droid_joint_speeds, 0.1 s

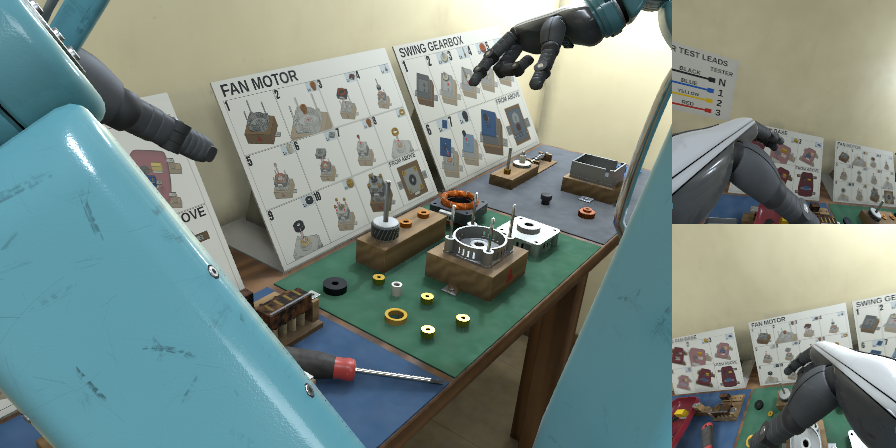R joints 8 24 14 126 58 -86 49, 422 -226 299, 6 79 -61, 97 -20 -16, 62, tips 15 -7 124, 15 95 125, 6 44 74. L joints -2 23 50 129 82 -86 33, 357 351 373, 32 -80 -50, -95 -30 -13, 96, tips 15 12 123, 21 -106 124, 4 -106 125. Torso joints 475. Base. Camera 6 528 484, 62 -65 -43, -72 -69 2

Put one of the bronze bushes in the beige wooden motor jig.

[0.74, 0.38, -0.36, -0.11, -0.03, -0.44, 0.16, 0.51, 0.002, 0.050, 0.003, 0.000, -0.038, -0.060, 0.000, 0.000, 0.000, 0.00, 0.00, 0.00, 0.00, 0.00, 0.00, 0.00, 0.00, 0.000, 0.000, 0.000, 0.000, 0.000, 0.000, 0.000, 0.000, 0.000, 0.000, 0.000, 0.000, 0.00]
